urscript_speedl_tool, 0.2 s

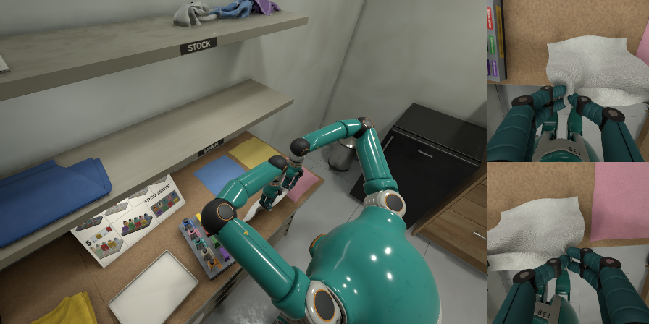R 244 770 638, 0 100 -1, 71 0 70, 0, tips 0 -5 142, 12 7 145, -12 6 144. L 147 770 537, 1 100 0, 71 -1 71, 0, tips 0 8 143, 12 -10 145, -12 -9 144. Base. Camera 949, 3 70 71, 100 -5 0

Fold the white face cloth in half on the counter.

speedl(in_tool([-0.010, -0.004, -0.128, 0.00, 0.00, 0.00]), a=5) # right
rq_move(255) # right
set_thumb([0.000, 0.000, 0.000]) # right
set_index([0.000, 0.000, 0.000]) # right
set_middle([0.000, 0.000, 0.000]) # right
speedl(in_tool([-0.012, -0.004, -0.128, 0.00, 0.00, 0.00]), a=5) # left
rq_move(255) # left
set_thumb([0.000, 0.000, 0.000]) # left
set_index([0.000, 0.000, 0.000]) # left
set_middle([0.000, 0.000, 0.000]) # left
set_base([0.000, 0.000, 0.00])
